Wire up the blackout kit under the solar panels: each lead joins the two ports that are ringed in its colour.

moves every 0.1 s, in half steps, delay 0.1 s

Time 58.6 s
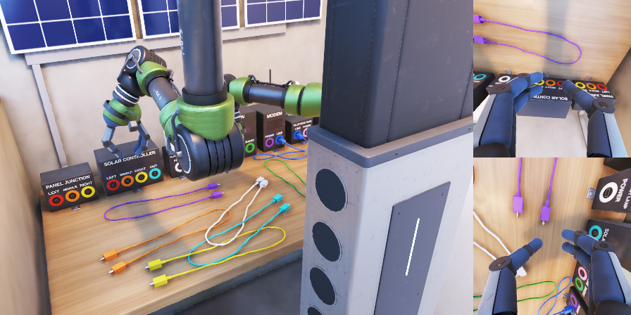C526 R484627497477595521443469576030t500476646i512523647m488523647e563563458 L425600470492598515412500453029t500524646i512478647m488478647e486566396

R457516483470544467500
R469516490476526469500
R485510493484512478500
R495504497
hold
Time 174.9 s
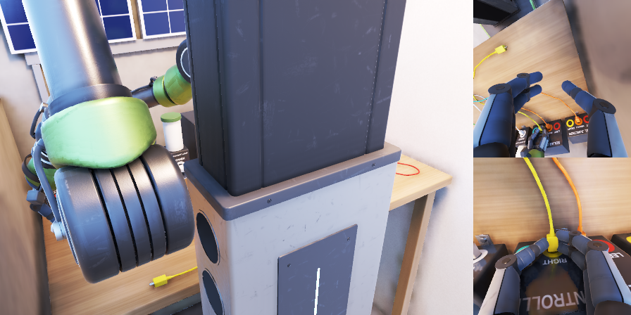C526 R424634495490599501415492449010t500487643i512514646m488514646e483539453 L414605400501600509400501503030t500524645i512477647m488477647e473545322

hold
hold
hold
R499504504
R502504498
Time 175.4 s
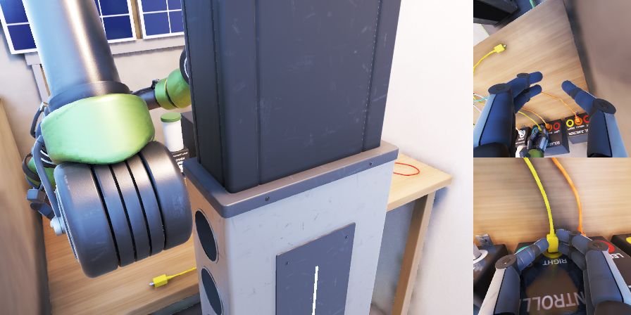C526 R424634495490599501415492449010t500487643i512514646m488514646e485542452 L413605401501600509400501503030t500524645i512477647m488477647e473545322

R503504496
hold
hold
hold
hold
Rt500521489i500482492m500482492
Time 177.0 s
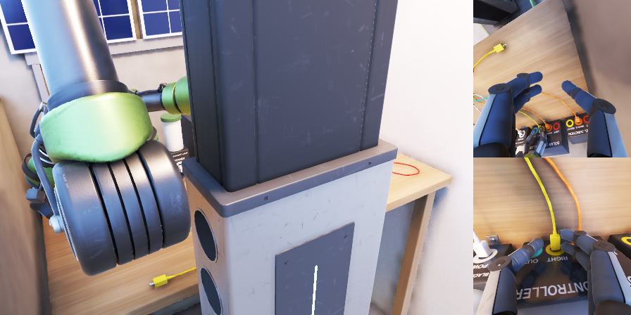C526 R427630494490599502414492449028t500477645i512522646m488522647e491548449 L413605402501600509400501503030t500524645i512477647m488477647e473545322

R627454506509504498500i500501500
R643464511511504498500
R648470514511504498500
R653474513511504498500
R653474513509504498500
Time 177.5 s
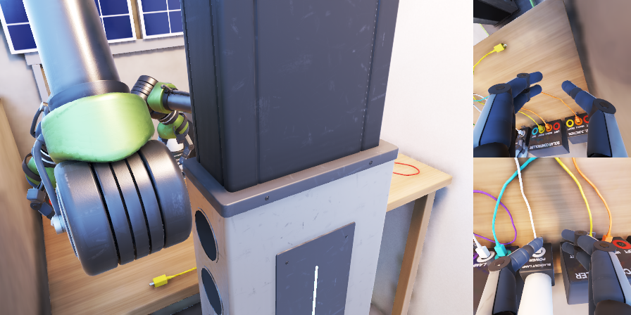C526 R452622496490599508413496451029t500476645i512523646m488523647e514561440 L413605402501600509400501503030t500524645i512477647m488477647e473545322

R651474512509504498500
R648474514
R648474514506502499500
R646474513504502499500
R636476513504502499500
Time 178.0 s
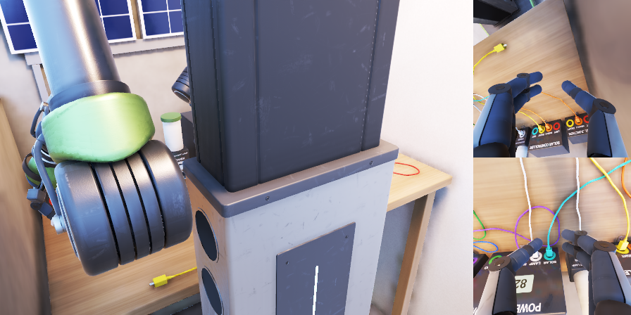C526 R482617499491599513412498453029t500476645i512523646m488523647e536566429 L413605402501600509400501503030t500524645i512477647m488477647e473545322

R618478510
R594484509
R570488506502500498500
R544492503
R522496502
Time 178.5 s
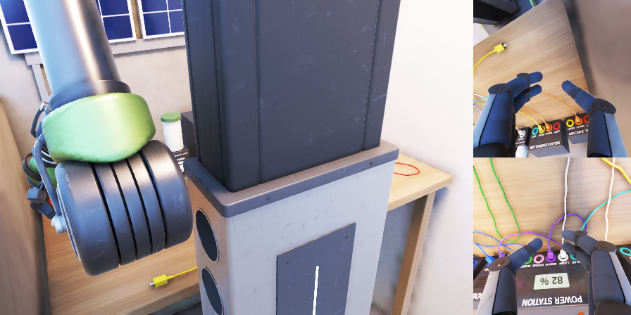C526 R503613501491599515412499453029t500476645i512523646m488523647e546566419 L413605402501600509400501503030t500524645i512477647m488477647e473545322

hold
hold
hold
hold
B500495500
B499486500
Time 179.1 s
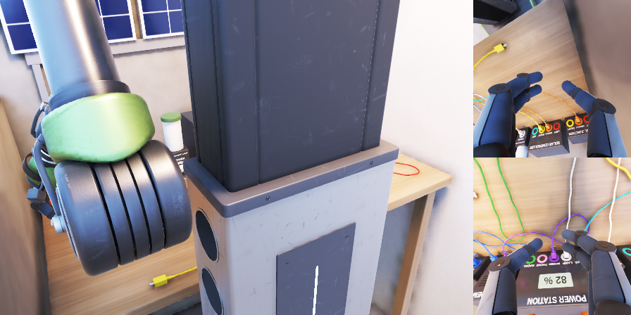C526 R505613501492598515412500453029t500476645i512523646m488523647e547565417 L413605402501600509400501503030t500524645i512477647m488477647e473545322

B499474500
B500464500
B500455500
B500448500
B500442500
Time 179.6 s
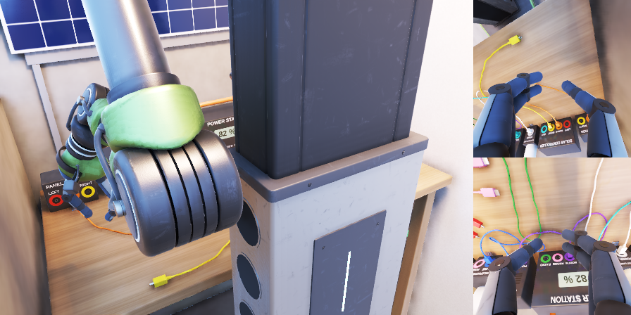C526 R520613509492599515412500453029t500476645i512523646m488523647e560565424 L428605409501600509400501503030t500524645i512477647m488477647e485545328

B500437500
B499434501
B499432501
B500432500
B500434500
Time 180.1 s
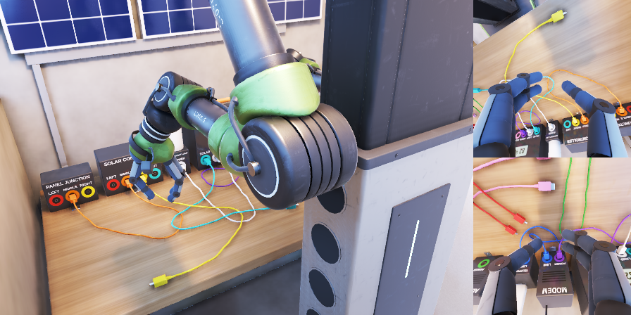C526 R549613524492598515412500453029t500476645i512523646m488523647e589565439 L458605425501600509400501503030t500524645i512477647m488477647e515545343

B500437500
B500442500
B500449500
B500458500
B500466500
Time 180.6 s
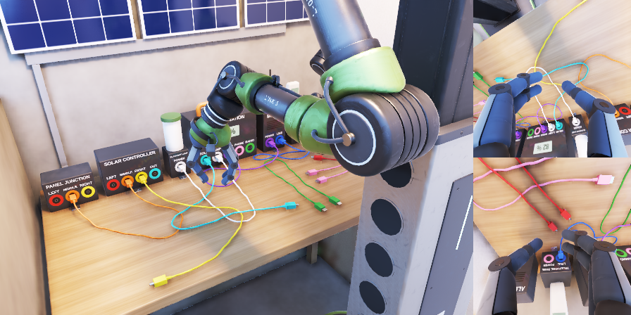C526 R577613539491598515412499453029t500476645i512523646m488523647e617565454 L486604440501600509400500503030t500524645i512477647m488477647e543545358

B500476500
B499487500
hold
hold
hold
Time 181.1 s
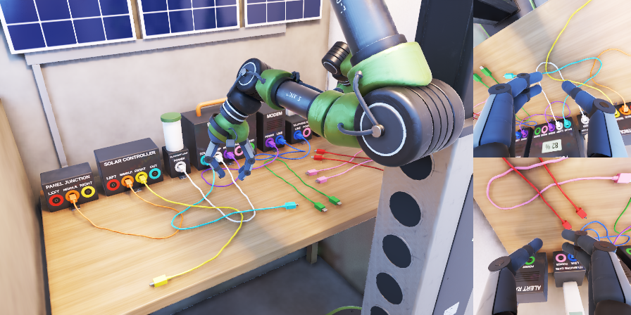C526 R584613543491598515412499453029t500476645i512523646m488523647e627565459 L493605443501600509400500503030t500524645i512477647m488477647e554545363

hold
hold
hold
L517506508
L530516514500504500500
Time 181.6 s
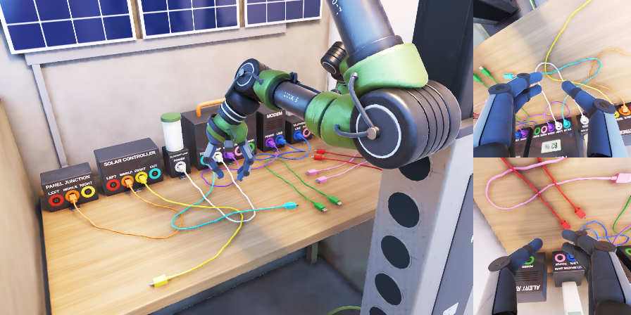C526 R584613543492598515412500453029t500476645i512523646m488523647e627565459 L493605443501600509400501503030t500524645i512477647m488477647e553545363

L551530523500514500500
L567540532500526500500
L583550542500546500500
L596556548500562500500
L602558549498580500500
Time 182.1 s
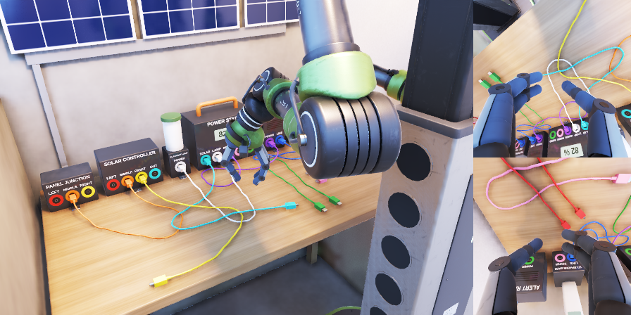C526 R584613543492598515412500453029t500476645i512523646m488523647e627565459 L504612449502600508402500519030t500524645i512477647m488477647e532545356

L602556549498590500500
L595554546498596502500
L586550540500596500500
L573544533500588500500
L558540526500578500500
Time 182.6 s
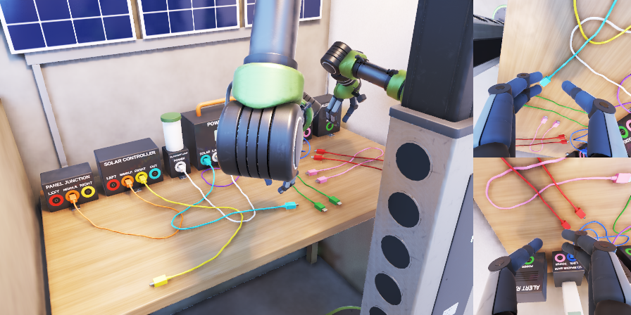C526 R584613543492599515412500453029t500476645i512523646m488523647e627565459 L523623458505600504431500572030t500524645i512477647m488477647e507549362

L541538521502560500500
L528536514502542500500
L515526507500524500500
L508514502500512498500
hold
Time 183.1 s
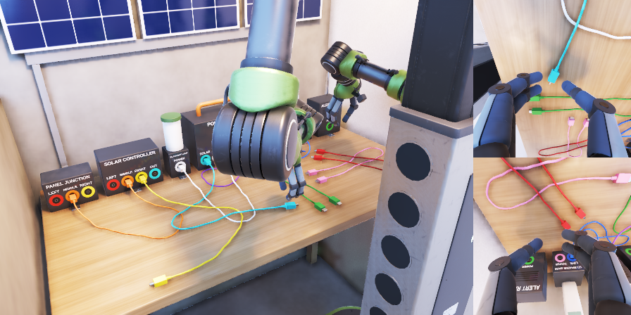C526 R584613543492599515412500453029t500476645i512523646m488523647e627565459 L530630462506600502460500592030t500524645i512477647m488477647e506551366

hold
hold
hold
L504510503500516500500
L505520505500530500500
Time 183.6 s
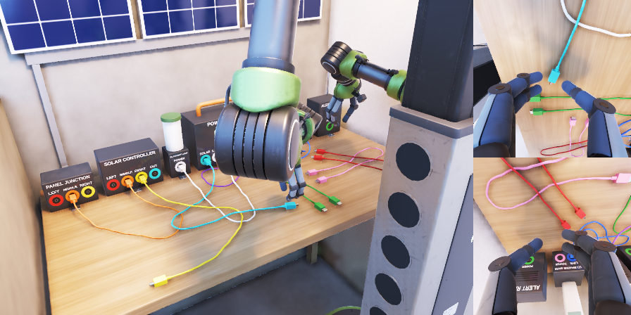C526 R584613543492598515412500453029t500476645i512523646m488523647e627565459 L530630462506600503461500592030t500524645i512477647m488477647e506551366

L506528509500544500500
L506532509502544500500
L507536507502534500500
L504542503t500496500i500504500m500504500
L502538500i500505500m500505500
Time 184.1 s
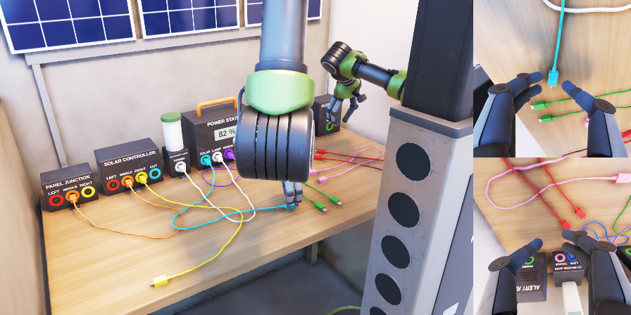C526 R584613543492598515412500453029t500476645i512523646m488523647e627565459 L531636463507600501485500599030t500524645i512477647m488477647e512552366

L500532500t500495500i500505500m500505500
Lt500495500i500505500m500505500
L500510500t500495500i500505500m500505500
Lt500495500i500505500m500505500
Lt500495500i500505500m500505500
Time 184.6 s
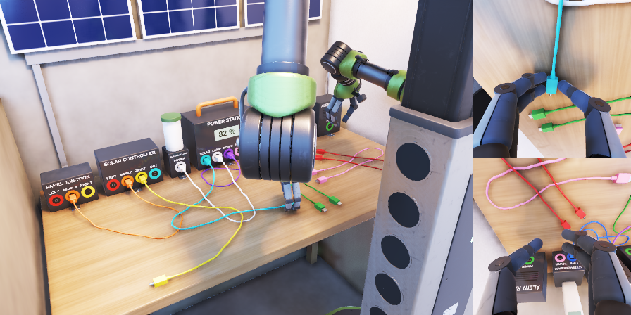C526 R584613543492598515412500453029t500476645i512523646m488523647e627565459 L531641463507600501487500599016t500517645i512484647m488484647e513553367

Lt500501500i500502500m500501500
L500500500t500484493i500512495m500512495
L500494500t500469482i500524488m500524488
L502484500t500460471i500533481m500533481
L502468498t500462472
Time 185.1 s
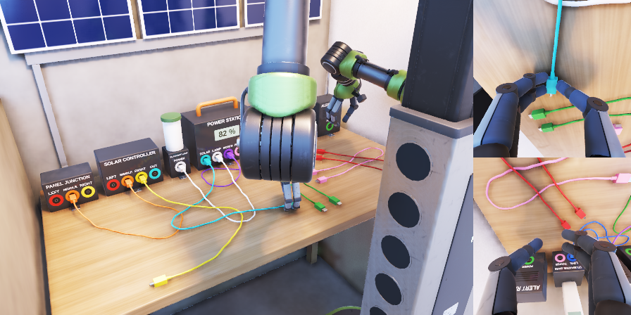C526 R584613543492599515412500453029t500476645i512523646m488523647e627565459 L531641463507600501487500599010t500513644i512486646m488486646e513553367

L502456498t500463474i500534481m500534481
L500454498t500465475
L500458498m500534480
L500472498
hold
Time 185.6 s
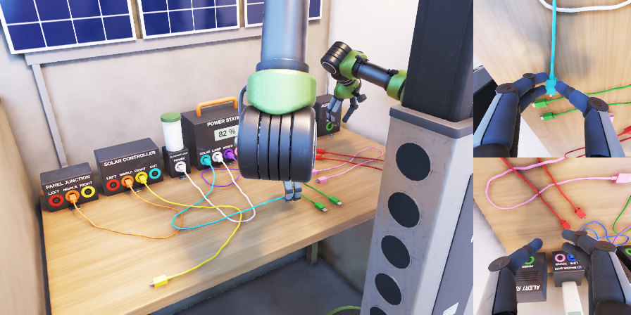C526 R584613543492598515412500453029t500476645i512523646m488523647e627565459 L531633463507600501487500599009t500512643i512485646m488486646e513551365

hold
hold
hold
L488488498500494500500
L472478496500486500500
L447472499498470500500
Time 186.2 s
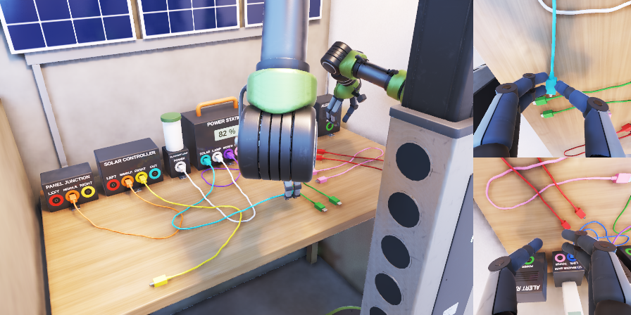C526 R584613543492599515412500453029t500476645i512523646m488523647e627565459 L530631463507600501486500599009t500512643i512485646m488486646e513551364

L423474507498456500500
L397478516498440500500t500465476i500535480
L379484522498430500500
L370490528498424500500
L365496532498422500500
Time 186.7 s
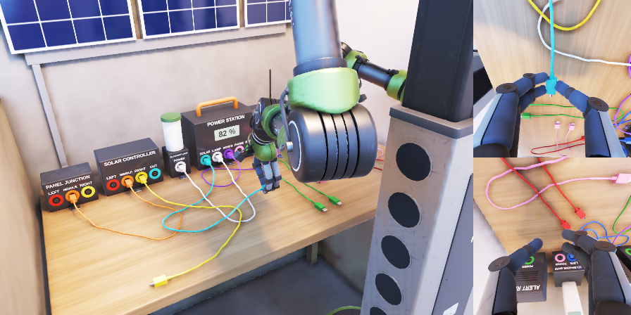C526 R584613543492598515412500453029t500476645i512523646m488523647e627565459 L513627466507600502453501588009t500512643i512485646m488486646e530552365

L363500533498422500500
L362502535498420498500
L362502537498420498500
L362504537498420498500
L364504537498422500500
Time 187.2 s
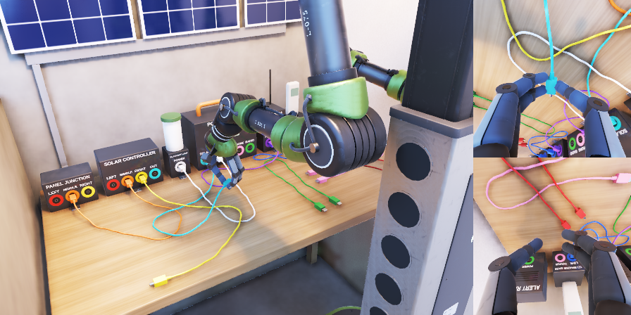C526 R584613543492598515412500453029t500476645i512523646m488523647e627565459 L486627473508600505414504551009t500512643i512485646m488486646e540559384

L363506539498422500500
L365506542498422500500t500466477i500535479
L366508544498422498500
L368510545500422498500
L372514547500424498500
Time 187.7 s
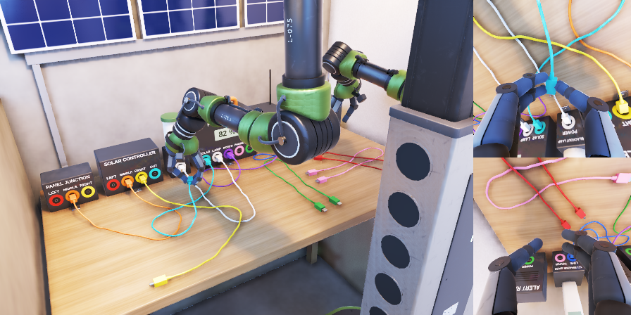C526 R584613543492599515412500453029t500476645i512523646m488523647e627565459 L459629481506599508400507499009t500512643i512485646m488486646e529565407

L384516546500432500500
L401518545500444500500
L428520540500460500500
L450518533500474500500
L473512521
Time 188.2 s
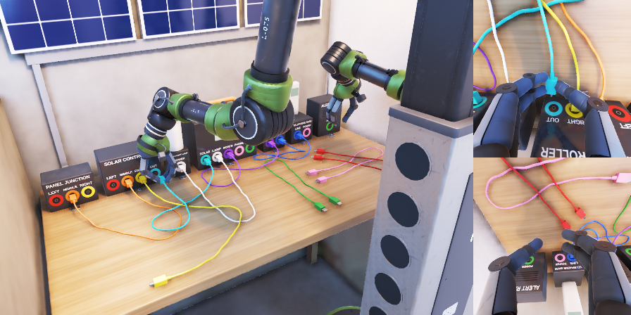C526 R584613543492599515412500453029t500476645i512523646m488523647e627565459 L438633490504599511409508459009t500512643i512485646m488486646e511564427

hold
hold
Lt500466478m500535479
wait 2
L502500502
L499500506
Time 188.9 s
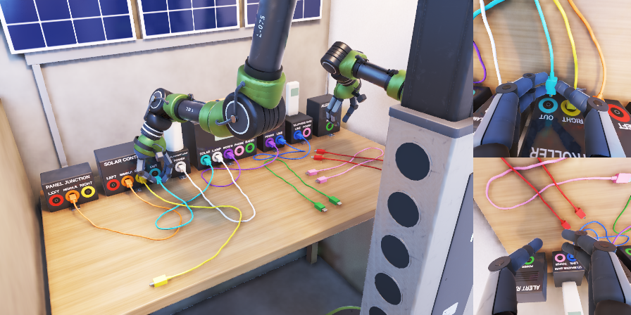C526 R584613543492599515412500453029t500476645i512523646m488523647e627565459 L436634492503599511411508456009t500512643i512485646m488486646e507563431

L498498510
L498498512502502498500
L497498514
L497500514
L497500514500502498500
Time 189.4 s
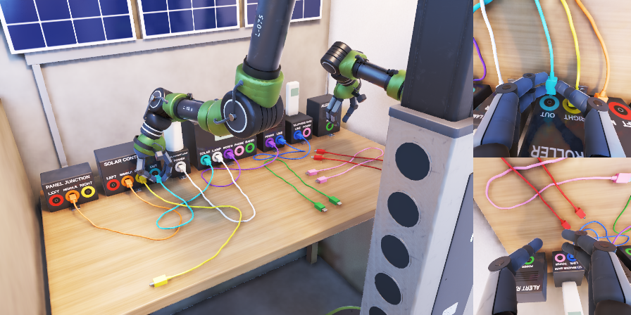C526 R584613543492599515412500453029t500476645i512523646m488523647e627565459 L435634494504599511410509457009t500512643i512485646m488486646e506563433

L495498513
L495498513
L493498513
L493498513
L493496513502500500500
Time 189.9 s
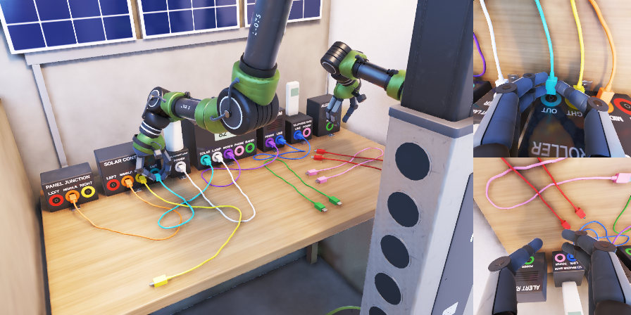C526 R584613543492599515412500453029t500476645i512523646m488523647e627565459 L434635497505599511410509457009t500512643i512485646m488486646e504562435

L495498513
L495498513t500466479i500536478
L492496517
L492496519
L490496520
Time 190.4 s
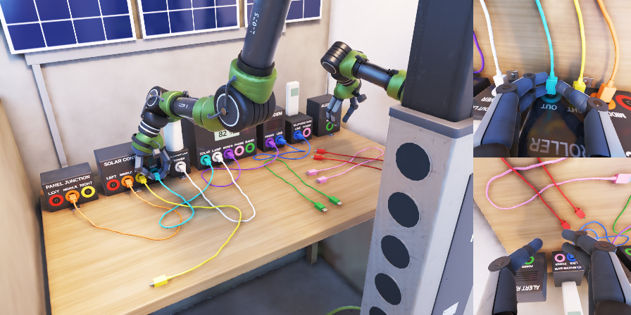C526 R584613542492598515412500453029t500476645i512523646m488523647e627565459 L433634499505599512410510457010t500512644i512485646m488486646e503561437

L489496522
L490496520
L487496524t500463473i500533481m500533481
L486496530
L483496533
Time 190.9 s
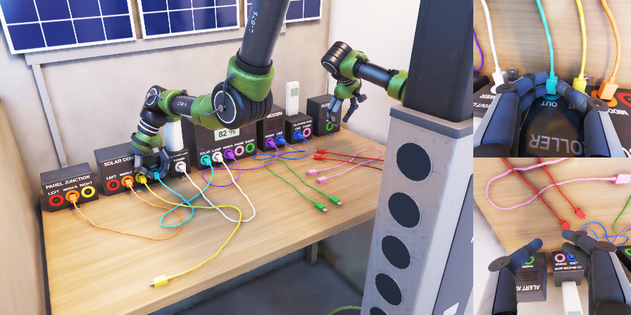C526 R584613542492598515412500453029t500476645i512523646m488523647e627565459 L432634500506599511410510457010t500512643i512485646m488486646e501560439

L482494537
L479494541
L499502504500500500500
L499500504502500502500
hold
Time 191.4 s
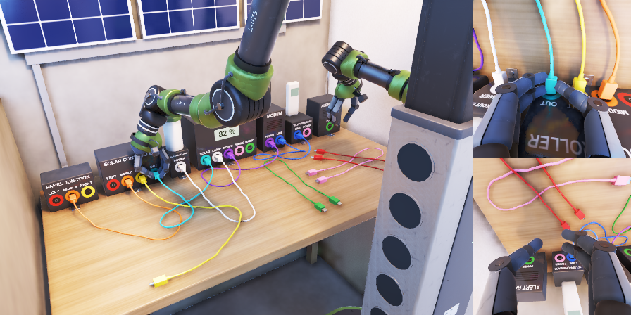C526 R584612542491598515412500453029t500476645i512523646m488523647e627565459 L432634500507599510410510457009t500512643i512485646m488486646e500559440

hold
hold
hold
L502498502506500501500
L505498497
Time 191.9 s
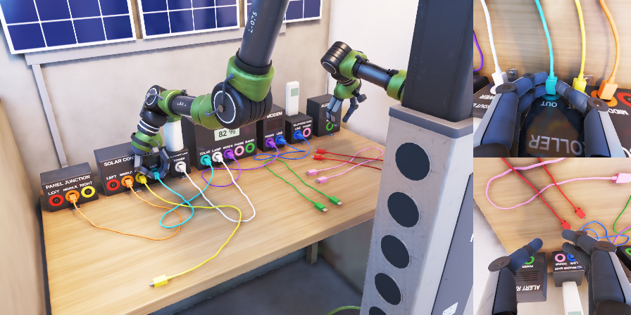C526 R584613543492598515412500453029t500476645i512523646m488523647e627565459 L432634500506599510410510458009t500512643i512485646m488486646e501560439

L505498495
hold
hold
hold
Lt500471482i500526487m500526487
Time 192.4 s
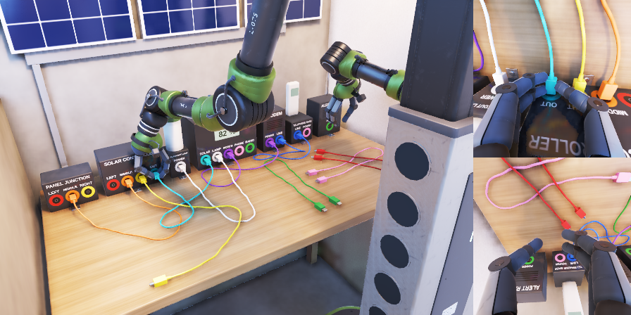C526 R584613543492599515412500453029t500476645i512523646m488523647e627565459 L432634500506599512410510458009t500512643i512485646m488486646e502561437

Lt500490496i500510497m500509497
Lt500501500i500499500m500499500
Lt500502500i500498500m500498500
Lt500502500i500497500m500497500
Lt500502500i500497500m500497500
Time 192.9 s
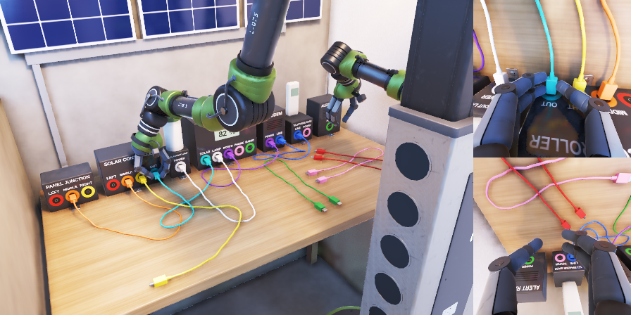C526 R584613543492599515412500453029t500476645i512523646m488523647e627565459 L433634500505599512410510458014t500515644i512483647m488484647e503561437

Lt500502500i500497500
L502498498
Lm500498500
Lt500502501i500499500
Lt500503501
Lt500504502m500499500
Lt500503501
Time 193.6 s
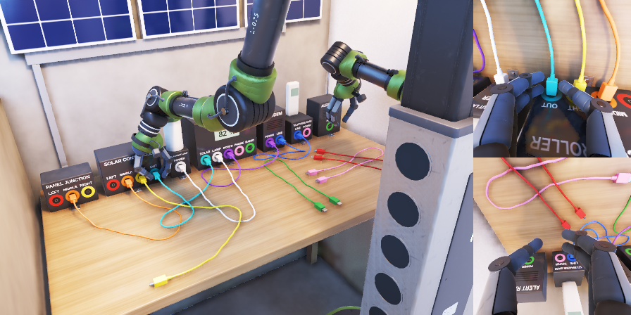C526 R584613543492599515412500453029t500476645i512523646m488523647e627565459 L433634499506599512410510458023t500520645i512479647m488480647e503561437

hold
L503496496t500504501i500498500m500498500
L504484489500498500500t500505501
L507468477500494502500i500498500
L512458451500482502500t500504500
L519456426500470502500t500501500
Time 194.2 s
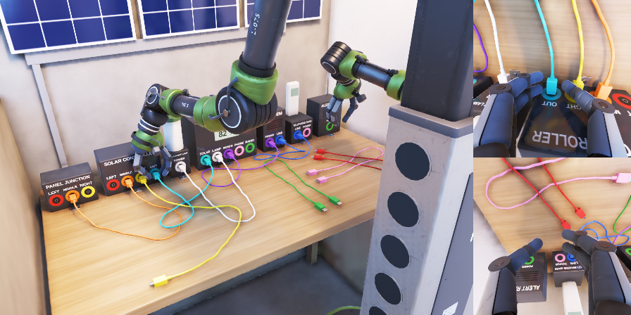C526 R584613543492599515412500453029t500476645i512523646m488523647e627565459 L433632497505599512411510456030t500524646i512478647m488478647e504561436

L525464397498456502500
L530476375498446502500t500499500
L530486363496438501500
L531494357496436501500
L530498355495434503500
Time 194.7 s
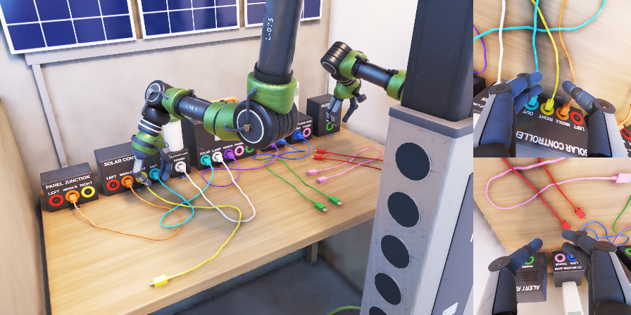C526 R584613543492599515412500453029t500476645i512523646m488523647e627565459 L438626476500599512430508429030t500525646i512477647m488478647e513565424

L530500355495434503500
L530500355494432501500
L530498355494432501500
L532500355494432499500
L532500355494432501500
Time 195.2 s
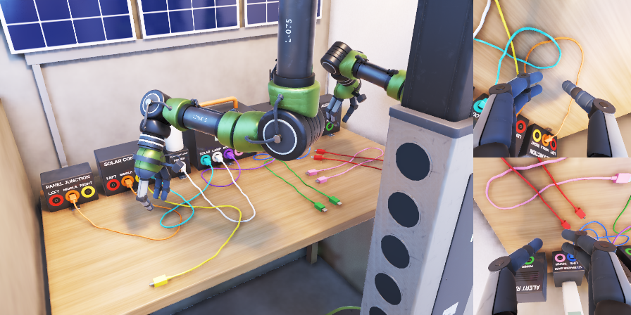C526 R584613543492599515412500453029t500476645i512523646m488523647e627565459 L444626447494600508469505405030t500525646i512477647m488478647e524566414

L532500355494434499500
L530500355494434499500
L530502355494434499500
L529502359496436499500
L527506369496440499500
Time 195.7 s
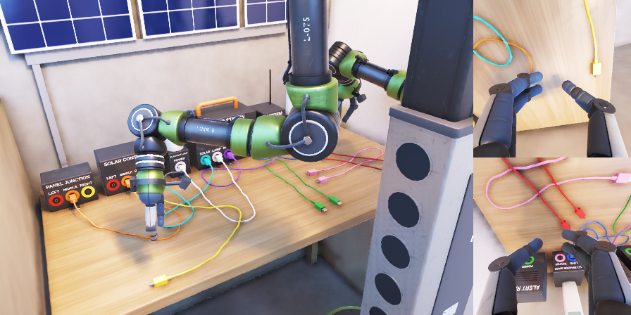C526 R584613543492599515412500453029t500476645i512523646m488523647e627565459 L449626418492600501515503401030t500525646i512477647m488478647e533565411

L523510386496448499500
L518518412496460499500
L512522439496472499500
L507518465
L504510482498492500500
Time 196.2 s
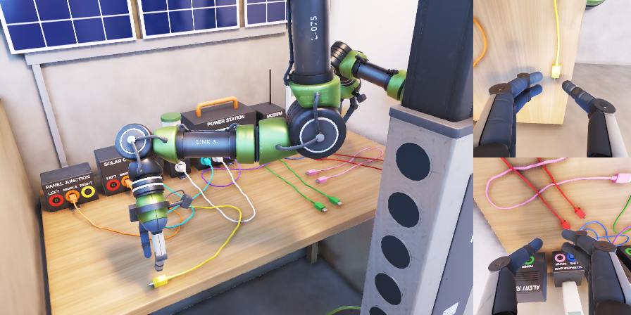C526 R584613543492599515412500453029t500476645i512523646m488523647e627565459 L453629398493600498544501410030t500525646i512477647m488478647e535565414

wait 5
L500500498
hold
hold
L506520501500504500500
L507542504500508500500
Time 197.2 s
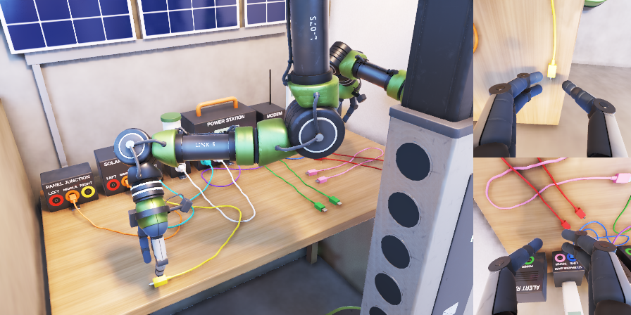C526 R584613543492599515412500453029t500476645i512523646m488523647e627565459 L453630397494600497546500411030t500525646i512477647m488478647e535565414

L509556506
L505556503t500495500i500505500m500505500
L502544500t500494500i500506500m500506500
L502532500t500494500m500506500
L500518498t500494500i500506500m500506500
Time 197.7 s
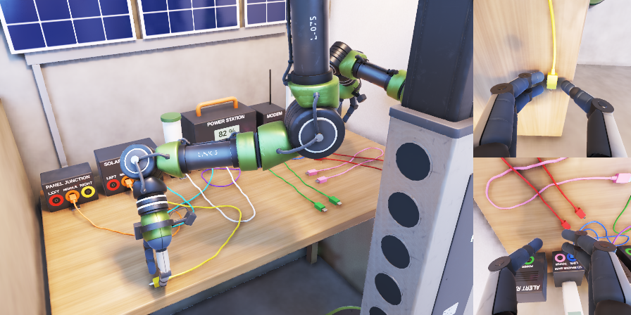C526 R584613543492599515412500453029t500476645i512523646m488523647e627565459 L454639398494600497543500410024t500521646i512480647m488481647e535565414

Lt500494500i500506500m500506500
Lt500494500i500506500m500506500
L502502498t500498499i500501499m500502499
Lt500482491i500513494m500514493
L502502498t500468480i500525487m500526486
